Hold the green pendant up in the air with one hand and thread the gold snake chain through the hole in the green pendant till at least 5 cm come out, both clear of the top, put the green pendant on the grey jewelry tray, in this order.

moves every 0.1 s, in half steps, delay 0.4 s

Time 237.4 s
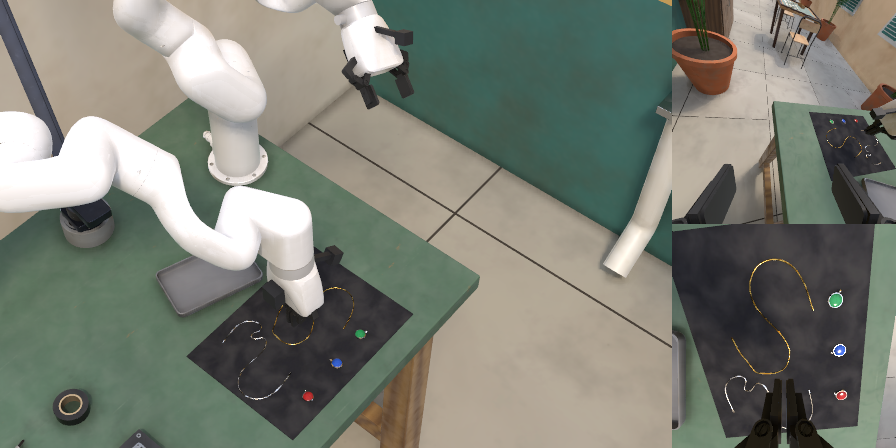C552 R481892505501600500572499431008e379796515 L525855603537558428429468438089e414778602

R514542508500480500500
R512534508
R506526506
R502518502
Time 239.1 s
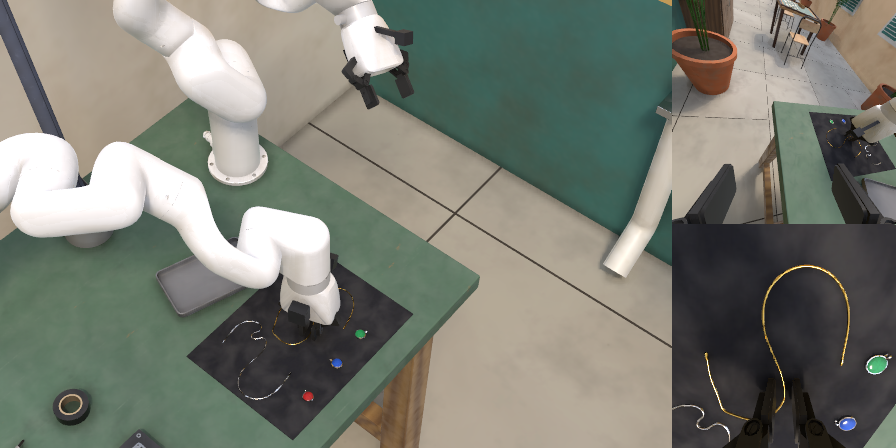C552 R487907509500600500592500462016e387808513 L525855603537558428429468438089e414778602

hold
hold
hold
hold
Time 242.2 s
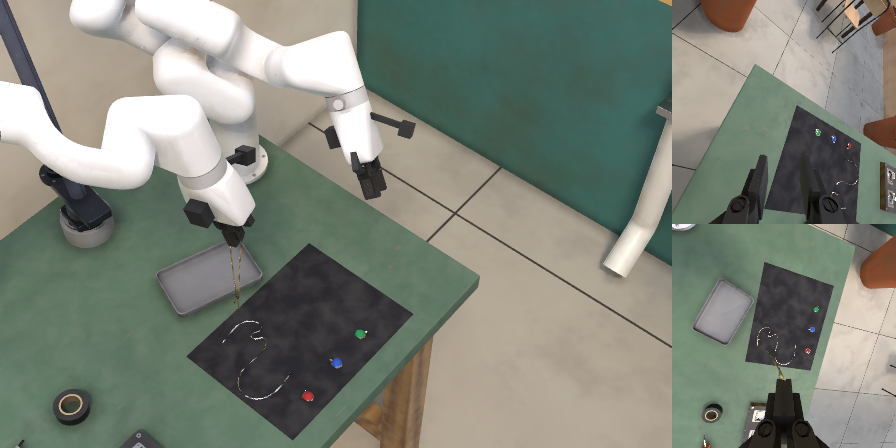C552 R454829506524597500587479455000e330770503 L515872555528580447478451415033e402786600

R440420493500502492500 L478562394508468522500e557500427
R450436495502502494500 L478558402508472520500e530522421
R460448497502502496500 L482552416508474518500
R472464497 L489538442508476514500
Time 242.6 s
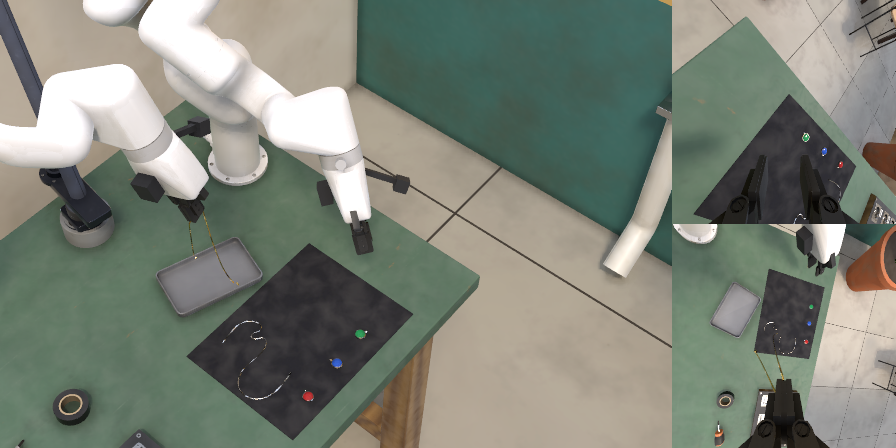C552 R441814504530595500584474453000e317770499 L510881535523587457505455411033e411782594

R482476498 L493524462506480510500
R492490498500500500500 L498512482
L500504492500496502500
hold
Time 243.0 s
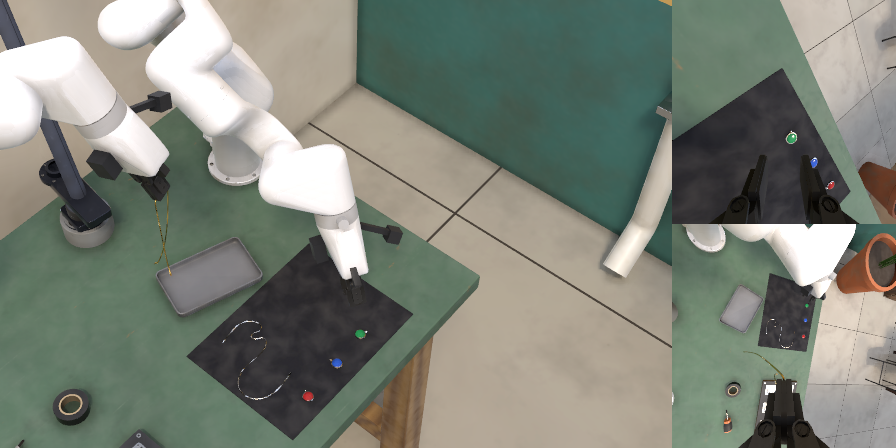C552 R431801503535594501582469452000e306772495 L506893516518593467529463412033e418785579

hold
hold
hold
hold
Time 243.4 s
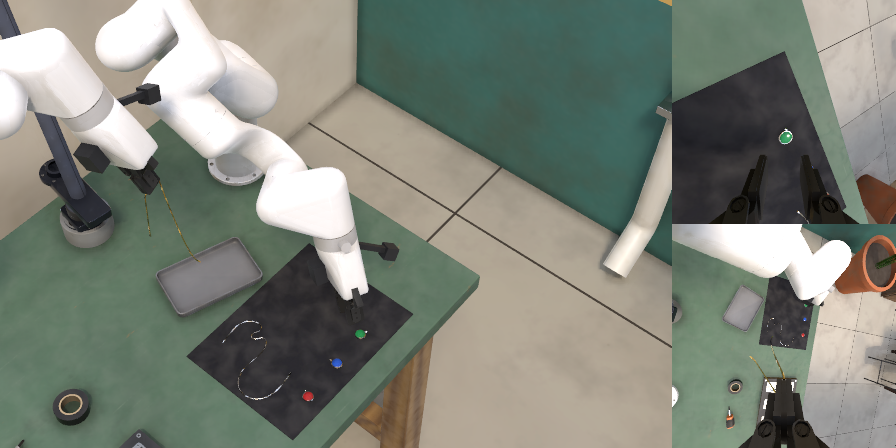C552 R428797503536593501582469452000e305773494 L505897511517595472539468414033e417789573

hold
hold
hold
hold
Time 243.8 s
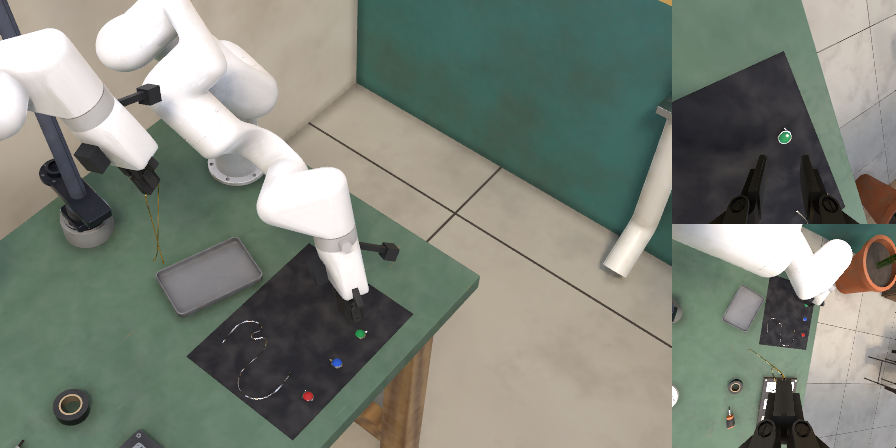C552 R428797503536593501582469452000e305773494 L505896511516594472539467414033e417789573

hold
hold
L502508494510500508500
L506520488522500514500
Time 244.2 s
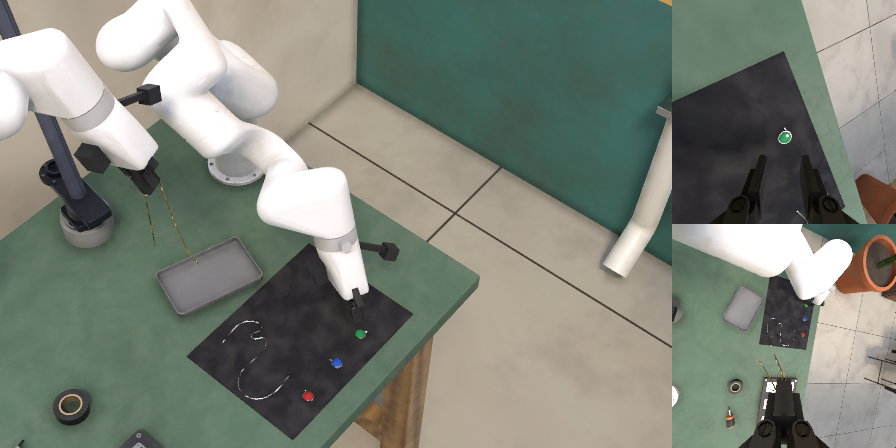C552 R428797503536593501582469452000e305773494 L505896511516594472539467414033e417789573

L510532484534500519500
L512540484536500521500
L512540486530500517500
L508534492520500512500
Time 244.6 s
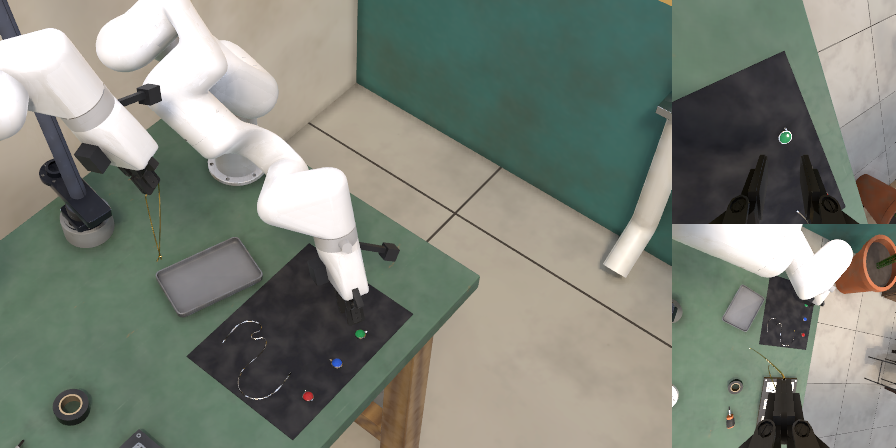C552 R428797503536593501582469452000e305773494 L505897510514596475540472413033e418791570

L504526494510502506500
L502516498504500504500
L500510500
L500504500500500500500
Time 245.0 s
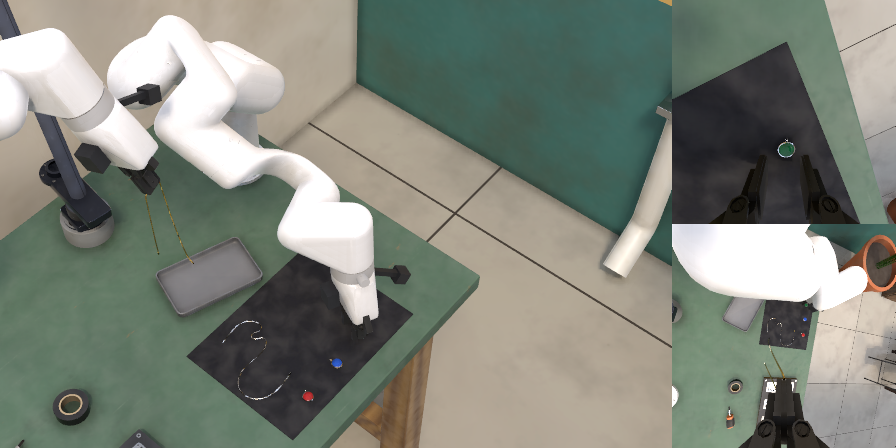C552 R428797503536593501582469452000e305773494 L507904508503600495542494409033e423799560

hold
hold
hold
hold
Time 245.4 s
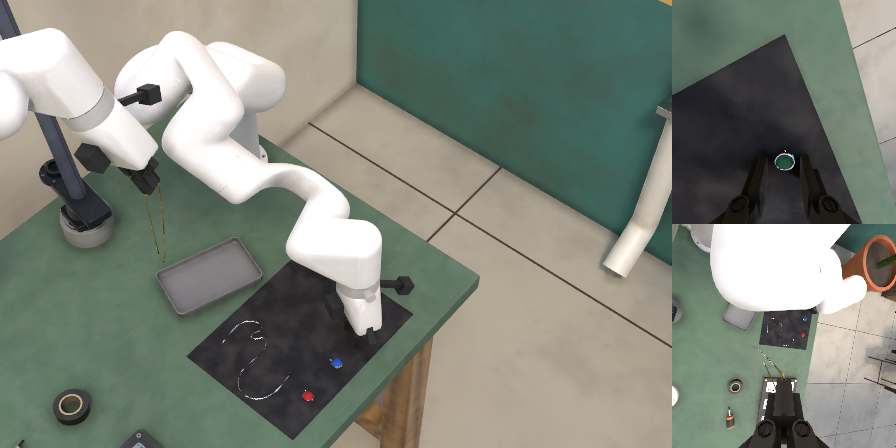C552 R428797503536593501582469452000e305773494 L508908507500600500542500409033e425802556

hold
hold
L500504500500500500490
L500504500500500500490
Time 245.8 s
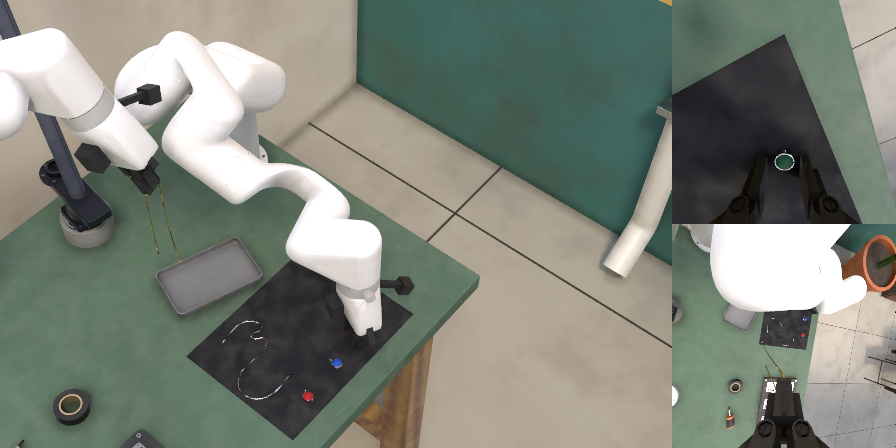C552 R428797503536593501582469452000e305773494 L508908507500600500541500409033e425802556

L500504500500500500490
L498504502500500500487
hold
hold
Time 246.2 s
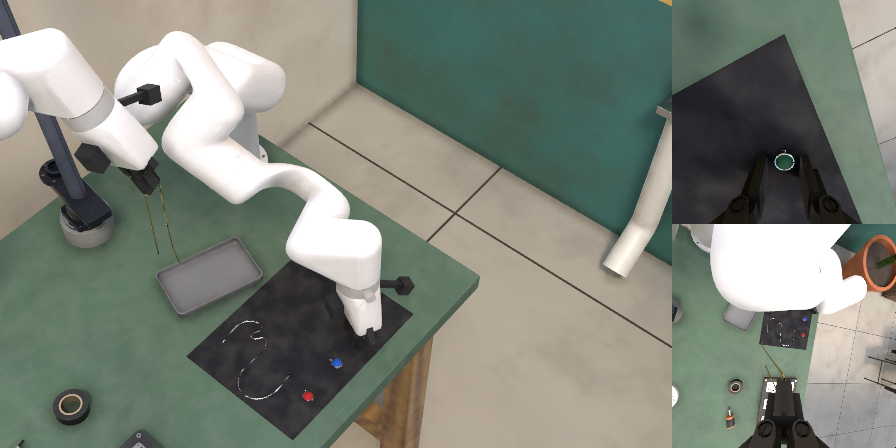C552 R428797503536593501582469452000e305773494 L508908507500600500541500409033e425802556

L498504502500500500493
L498504502500500500493
hold
L498504502500500500493
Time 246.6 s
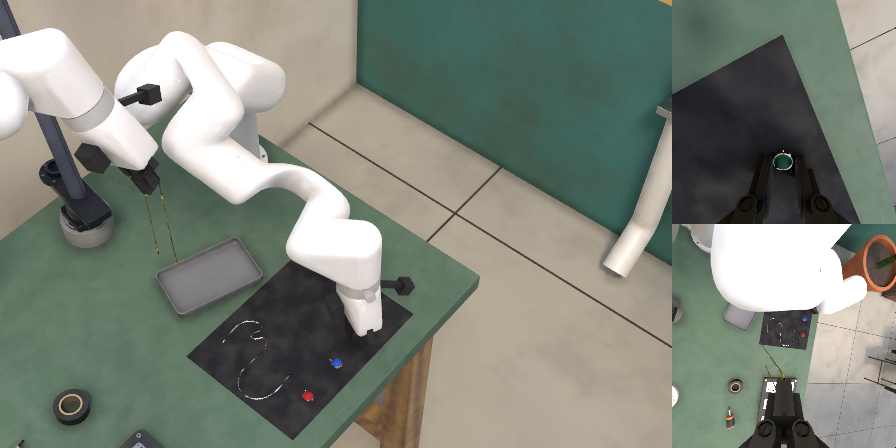C552 R428797503536593501582469452000e305773494 L508907507500600500542500409023e425802556

L498504500500500500504
L498494500500502500500
L498482502500504502500
L498450502498512510500
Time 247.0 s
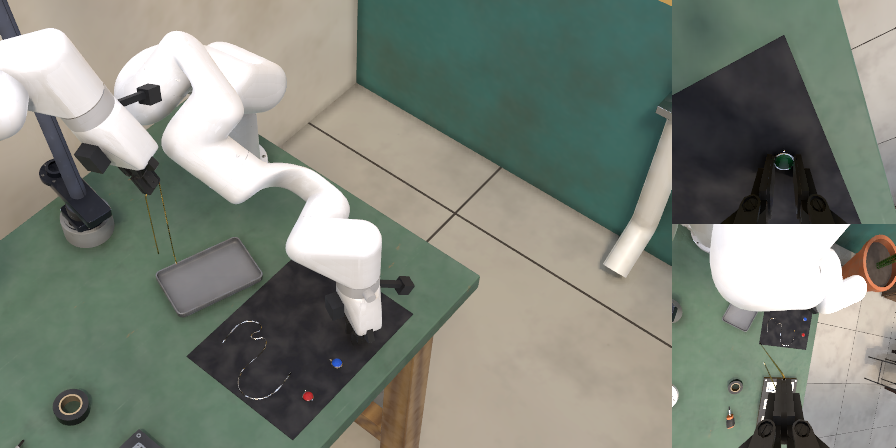C552 R428797503536593501582469452000e305773494 L508907507500600500542500409019e425802556

L500418504498524520500
L482402506495538530500
L452406511493548538500
L420420514487556546500
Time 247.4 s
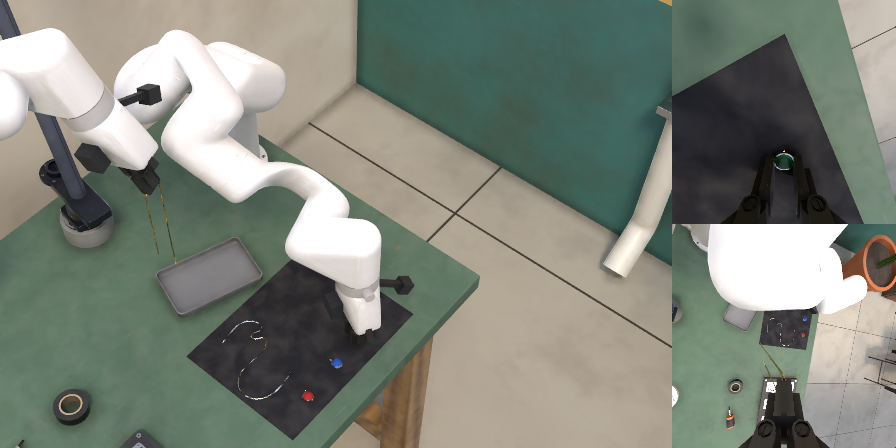C552 R428797503536593501582469452000e305773494 L507906507500600500540500408019e425801557

L402432514481560550500
L392442516473562555500
L386446516465566559500
L390446518457564561500
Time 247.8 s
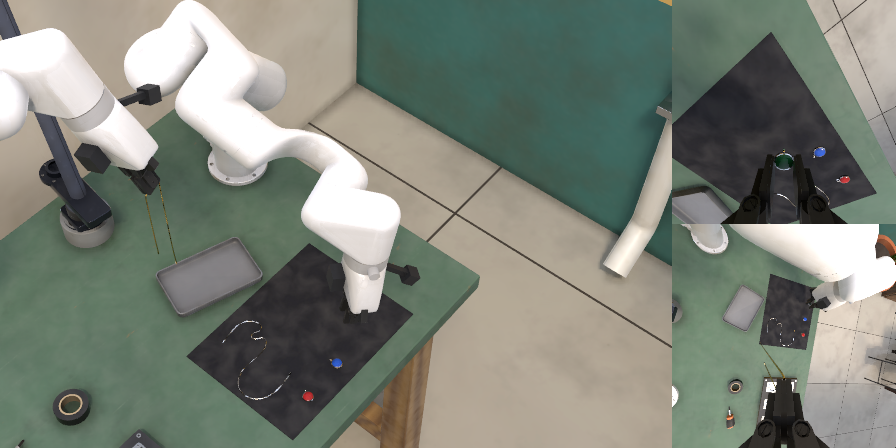C552 R428797503536593501582469452000e305773494 L503890508482598499519502402019e431791564

L392448516449562561500
L392452516441556563500e540490515
L392456514437550563500e534498503
L396462512435540559500
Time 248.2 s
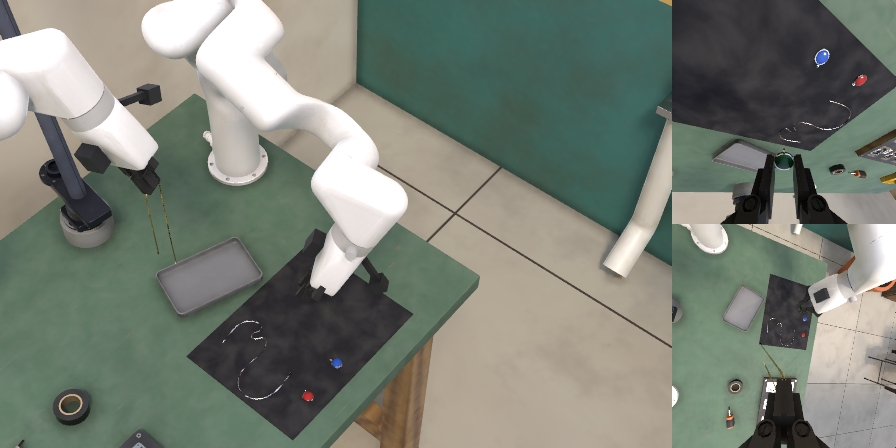C552 R428797503536593501582469452000e305773494 L483878511449586498478485404019e440781574

L396464508433534557500
L412474504435526553500
L430480497437520551500
L440486491443512547500e515528458
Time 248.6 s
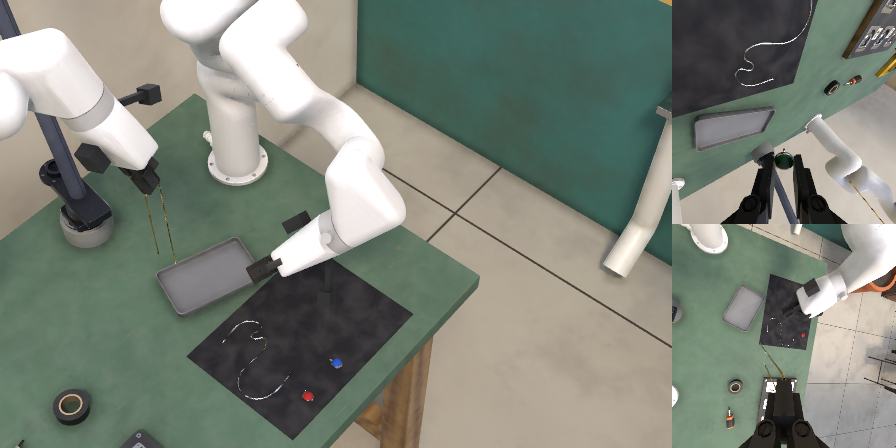C552 R428797503536593501582469452000e305773494 L463869515418558498460441430019e447779578

L444488487451506541500
L452488485463502529500
L460490487474502519500
L476490492486500510500
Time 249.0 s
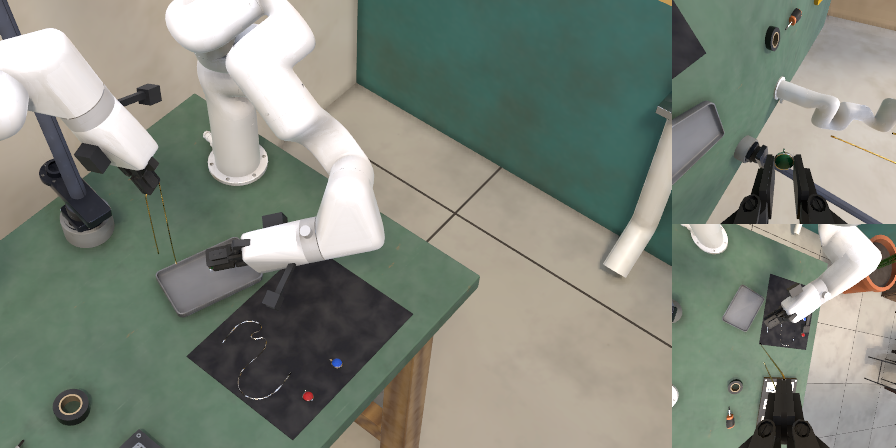C552 R428797503536593501582469452000e305773494 L445863516403524498478407471019e449782573

L488492496
L498494500
L502496500
hold
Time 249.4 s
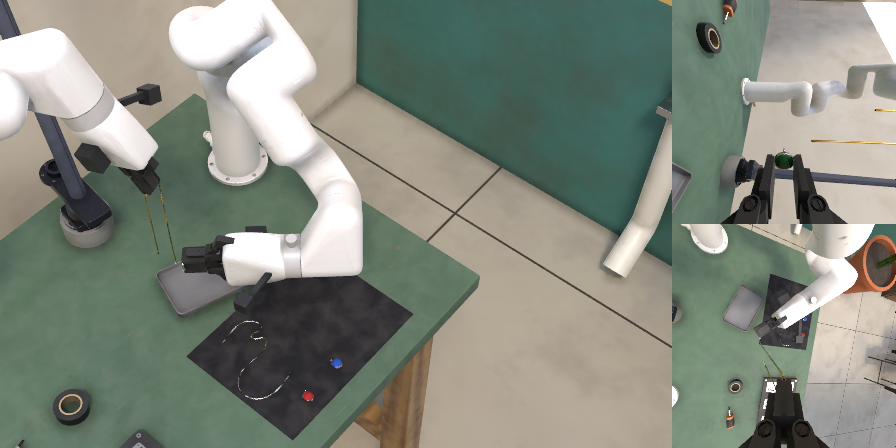C552 R428797503536593501582469452000e305773494 L436861513400502498498400498019e451785568

hold
hold
hold
hold
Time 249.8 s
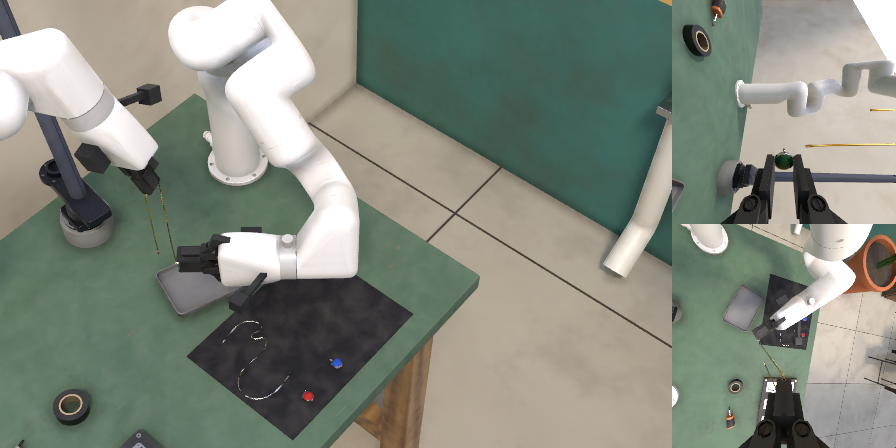C552 R428797503536593501582469452000e305773494 L434860513400500498500400500019e450785568

L500496498
L500490496
L500484494502500500500
L500484494
L498486496
L498486498
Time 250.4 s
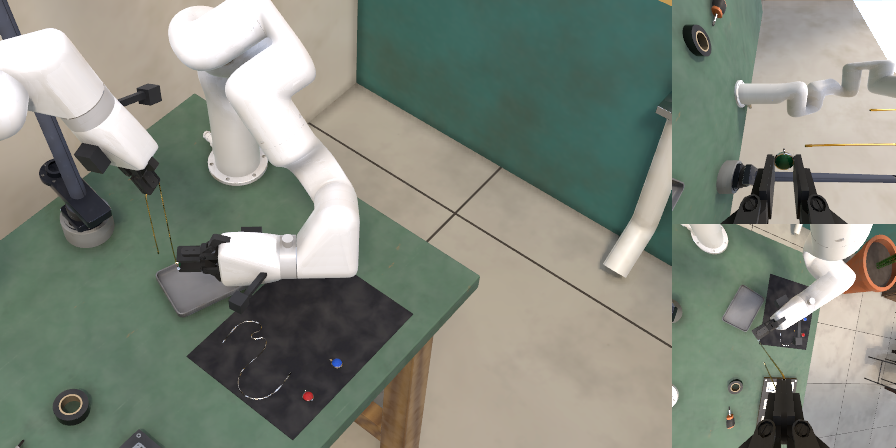C552 R428797503536593501582469452000e305773494 L434859513400500497500400500019e450785568

L500488498
L500490500
L500490500
L500488500
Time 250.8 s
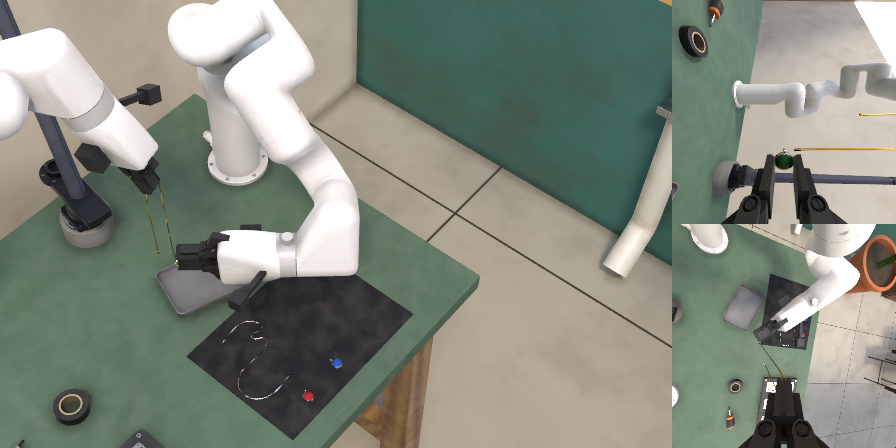C552 R428797503536593501582469452000e305773494 L434857512400500498500400499019e450784570

L502488498
L500488498
R500502500 L500484500
R500506500 L500482500
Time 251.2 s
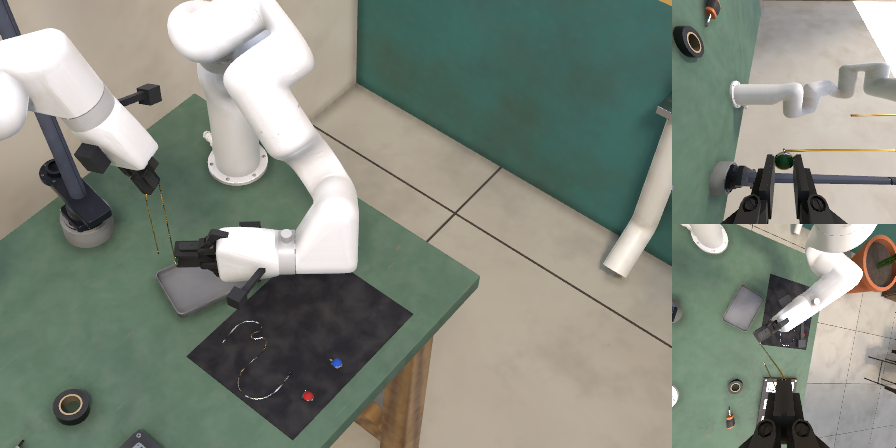C552 R428797503536593501582469452000e305773494 L434854512400500498500400499019e450783571

R500516500 L500482500
R500524500 L498486500
R500532500 L498490500
R500538500
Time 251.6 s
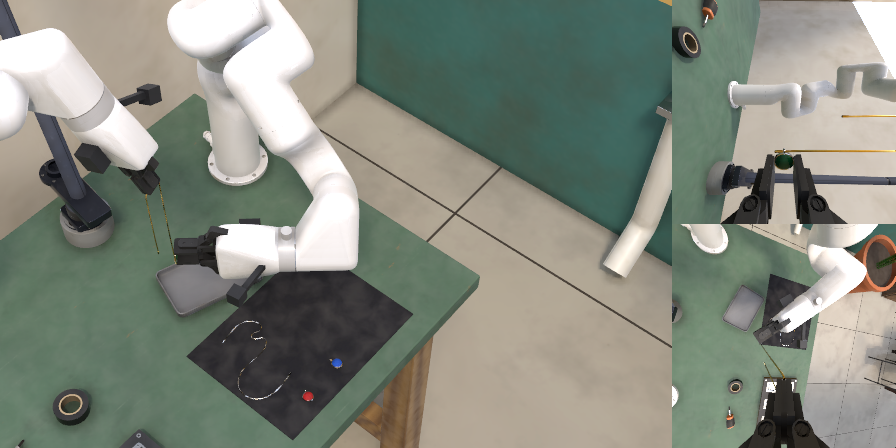C552 R428798503536593501582469452000e305773494 L434852512400500498500400499019e450782573

R500542500
R500542500
R500542500
R500542500
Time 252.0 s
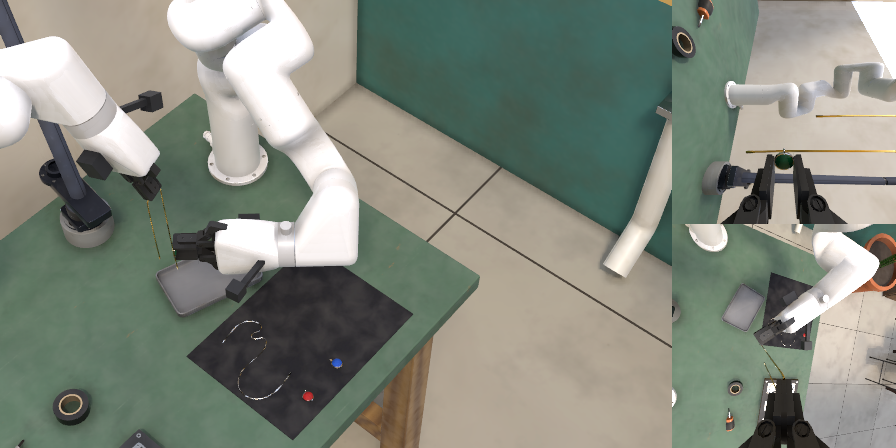C552 R428802503535593501582469452000e304773494 L434849512400500497500400499019e450781575

R500542500
R500542500
R498542500
R498542500
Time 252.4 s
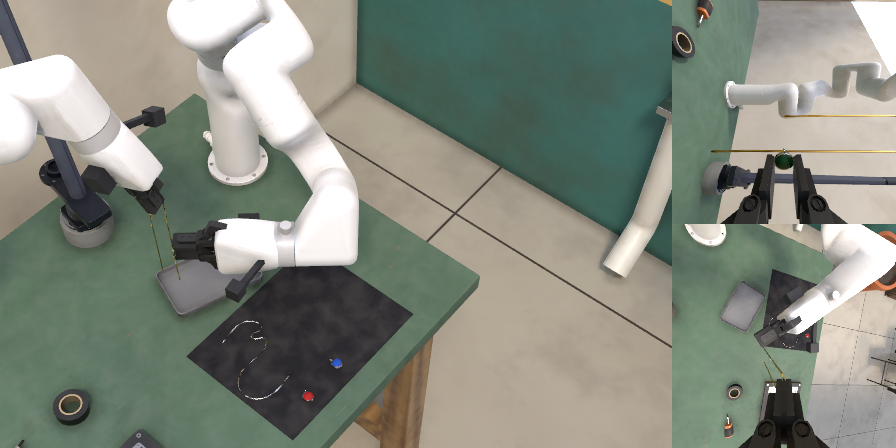C552 R428810503536593501582469452000e302774494 L434849512400500497500400499019e450781575

R500536500
R500530500
R500520500
R500512500
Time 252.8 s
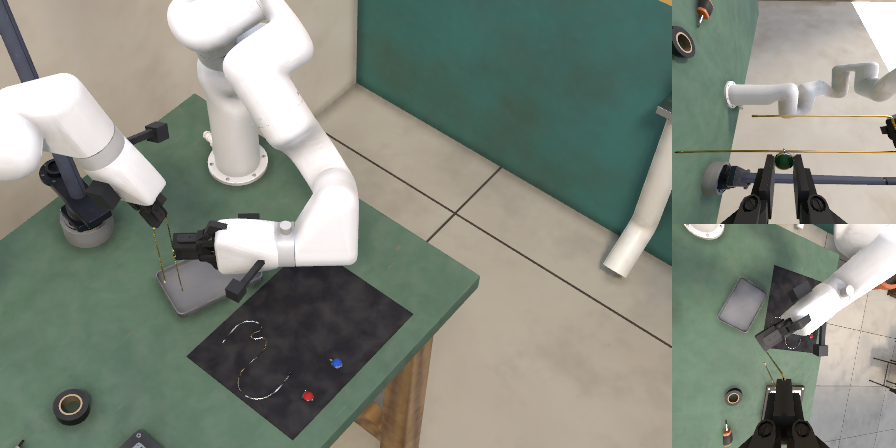C552 R428819503535594501582469452000e301774494 L434849512400500497500400499019e450781575

hold
R500502500
hold
hold
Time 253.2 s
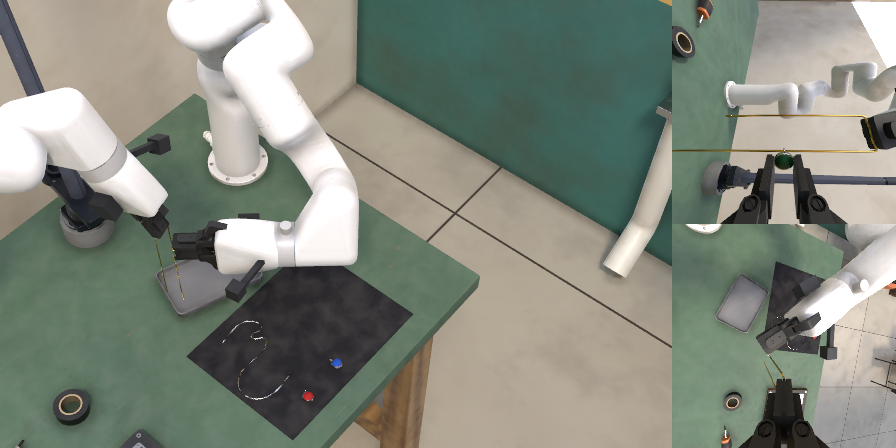C552 R428825503535594501582469452000e300774494 L434849512400500497500400499019e450781575

hold
hold
hold
hold
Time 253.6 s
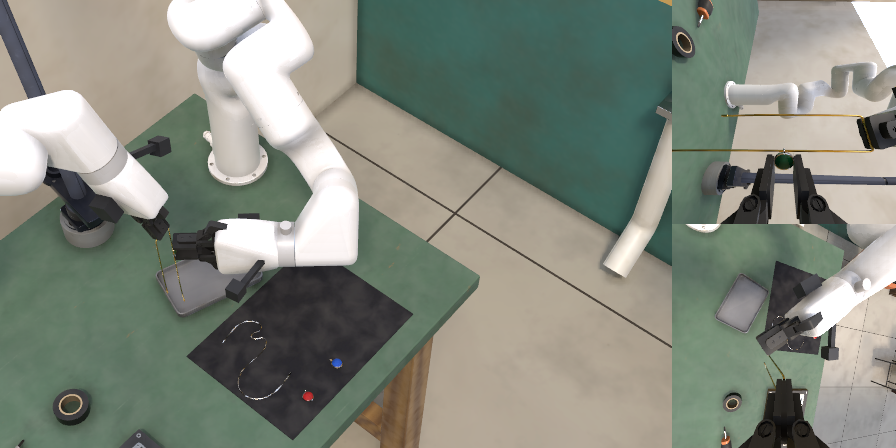C552 R428825503536593501582469452000e300774494 L434849512400500497500400499019e450781575

hold
hold
hold
R498506506498498500500 L504504508498500492500e504490518
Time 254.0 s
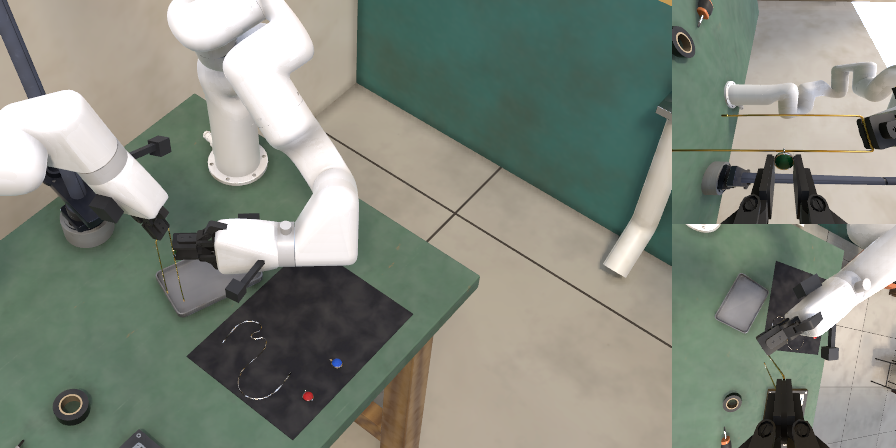C552 R428825503536593501582469452000e300774494 L434849512400500497500400499019e450781575

R496512512494496498500 L508508516498500482500e505480534
R494518520492496496500 L514512522495500472500
R494522524492496496500 L515516528495502466500
R495530532492494496500 L521522536495502460500
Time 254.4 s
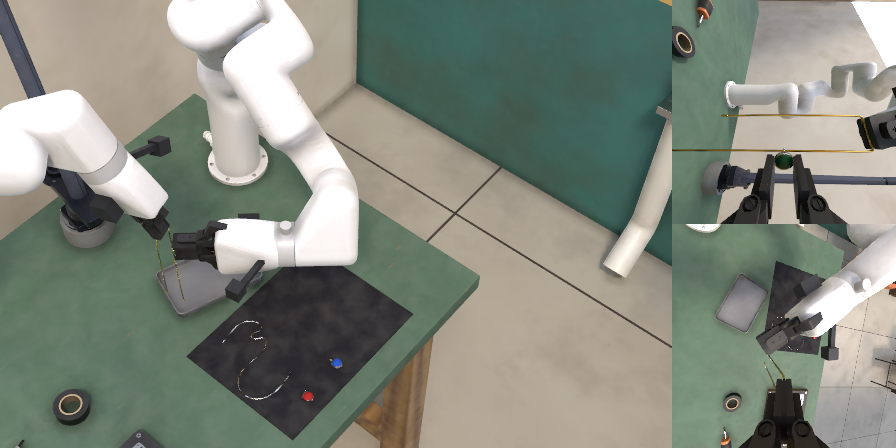C552 R428825503536593501582469452000e300774494 L434849512400500498500400499019e450781575

R497538538490492496500 L525526544495502456500
R501544546488492494500 L527532549495502454500
R503554550488492494500e512496504 L529536553495504450500
R501564550488492496500 L529544555495504448500
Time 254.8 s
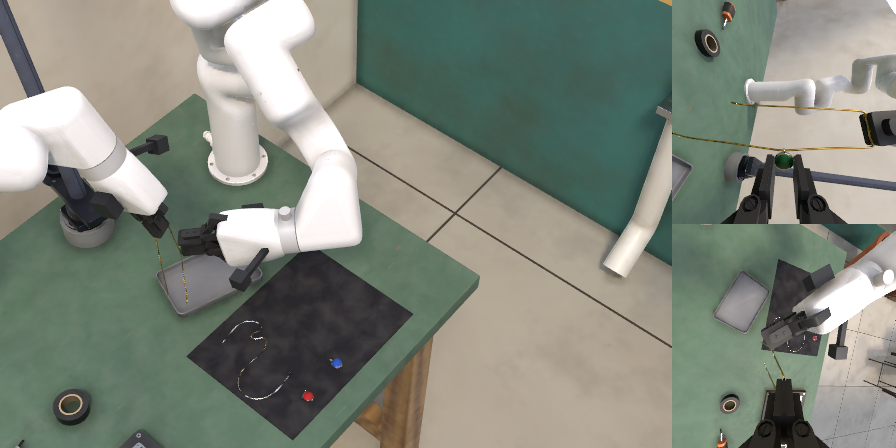C552 R427829507537593497583465456000e299775494 L437852516402518498482402502019e450776583

R501572548488492496500 L529548553493506444500e531498627
R499580542486490496500 L525556546495506442500e518506610
R497588534488492494500 L519558538495508442500e508508590
R492596524488492496500 L513566528495508442500e499508566
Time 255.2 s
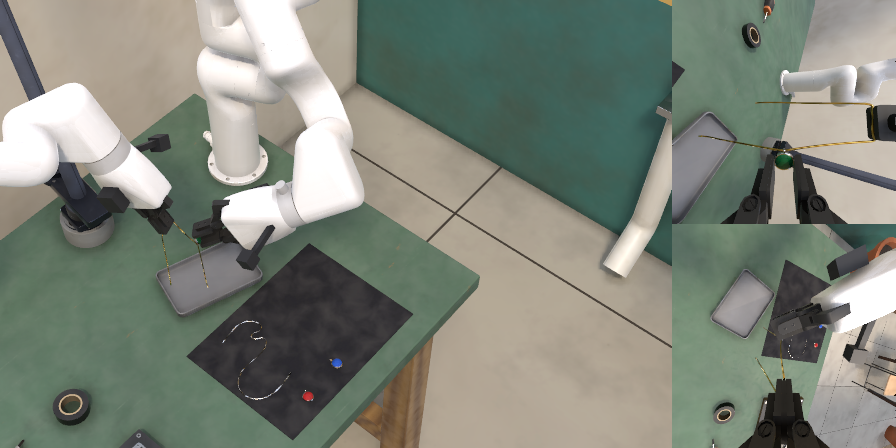C552 R428838516540591492584460463000e300774495 L442858526412547498453412506019e454771602

R490602516488492496500 L510570520495508444500e491506544
R492604510490492496500 L504574512497508446500e490502520
R490606506492494496500 L502574510497506448500e498500504
R492604504492496496500 L500574508499506450500e502498488
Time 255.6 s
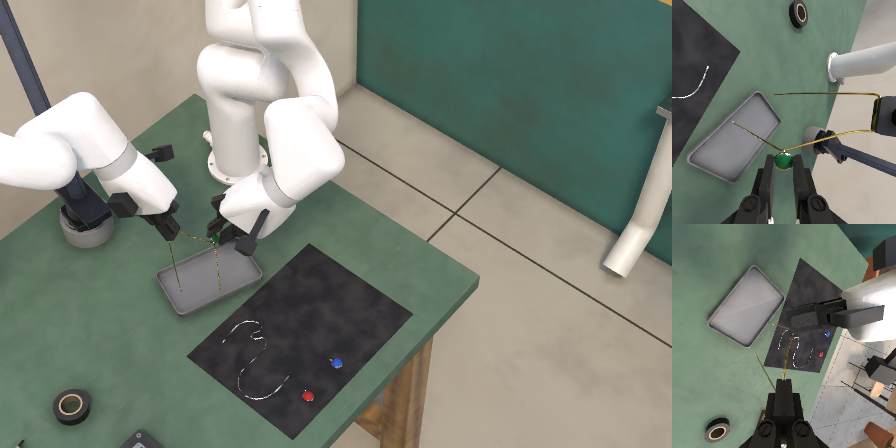C552 R427854524543589486585455472000e305772498 L447869535434575499425435512019e458771623

R492604504494496498500 L498574508499506454500e501496474
R494592508 L496566508499508458500e495494464
R494578512 L496556514499506462500e489494468
R494564522 L494546522499506468500e492496478
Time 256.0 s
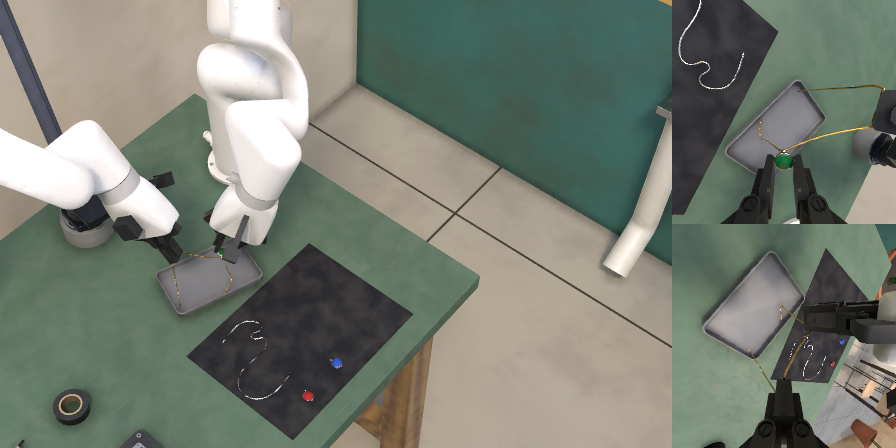C552 R426875526545587482585452479000e314770504 L448884537464593499408465518019e457772628

R495554528 L493540532499504474500e496498488
R495542536 L493536536e502500494
R495538534 L495532534e506500494
R497530528 L497530528e506500490
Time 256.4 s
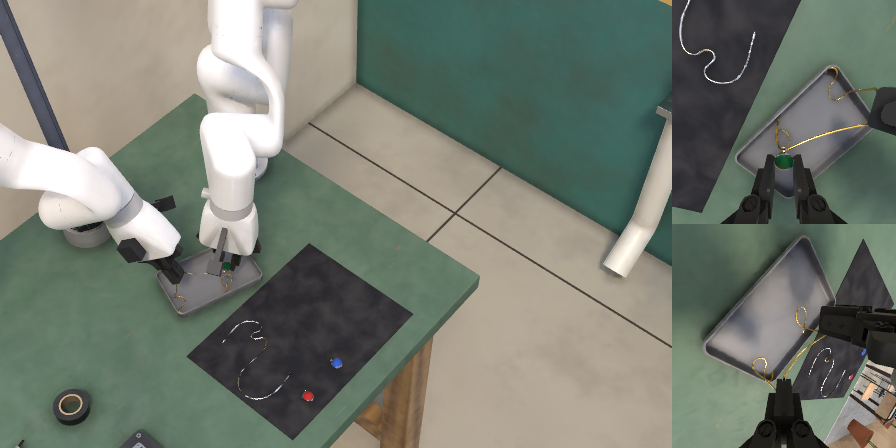C552 R424892528546587481585451481000e331770507 L448896539491600500403491522019e457771622

R496526520 L496524522502500500500e504500486
R496520512 L498518514
R498516506498500500516 L500512508
R502506502 L500508504
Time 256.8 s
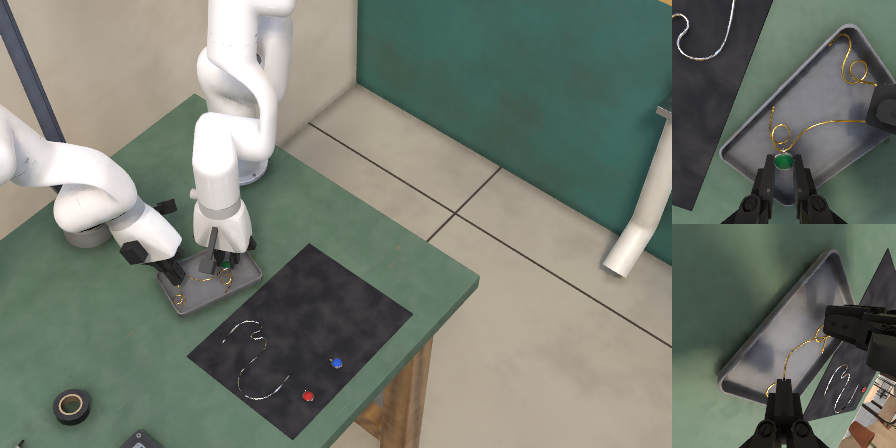C552 R424901534546587481585451481000e341772509 L446902545500600499403500523019e457771621

R500502502
hold
hold
hold
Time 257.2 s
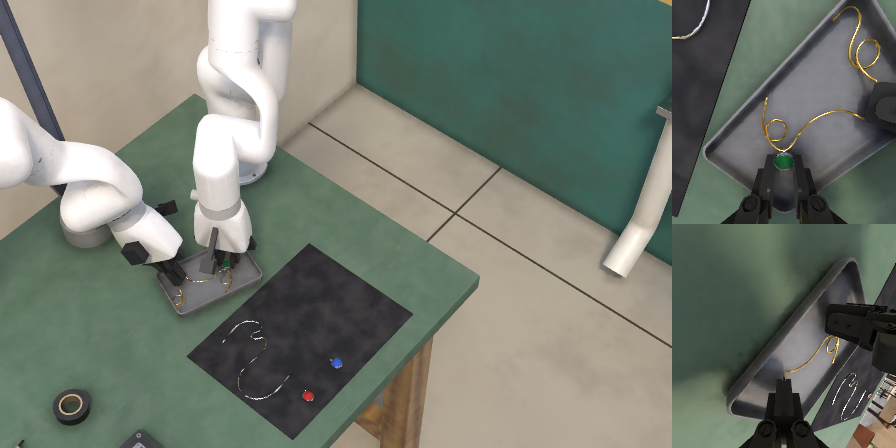C552 R423905536546587480585451482000e347774510 L446906548500600500403500524019e457770618

R500498498
R498486498
R496474498
R494464498
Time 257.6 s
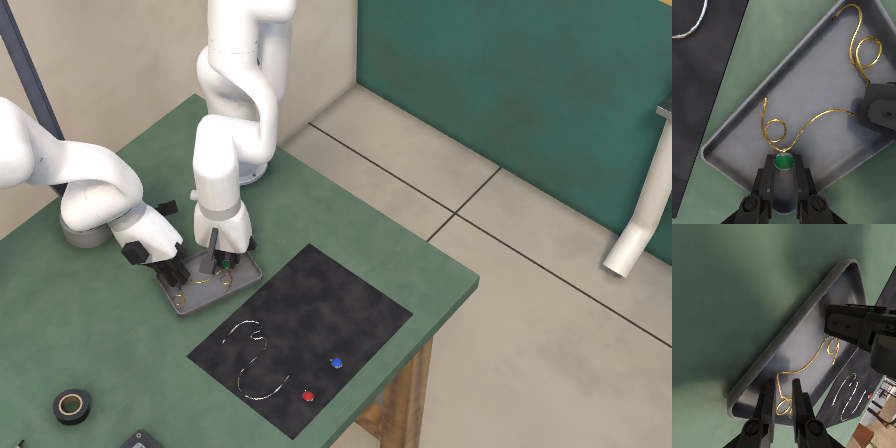C552 R423905537546587480585451482016e347774510 L446906548500600500403500524019e457770618

R492468496
R496478496
hold
hold
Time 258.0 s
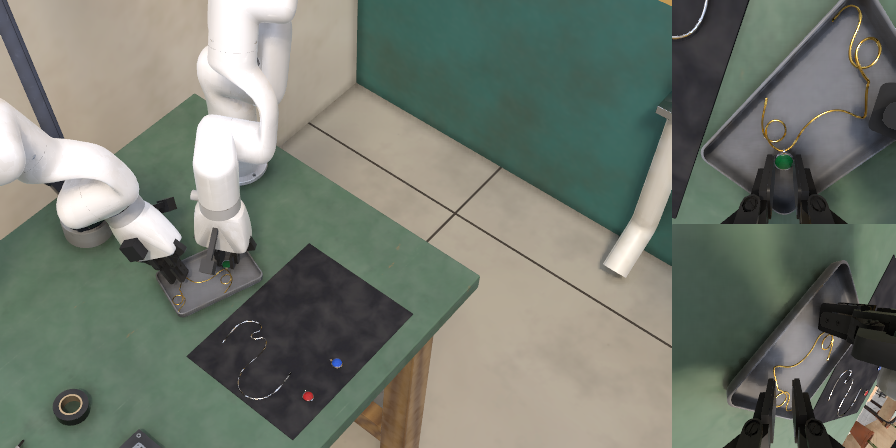C552 R423901536546586480585450482016e344773510 L446906548500600500403500524019e457770618

R500500500
hold
hold
hold
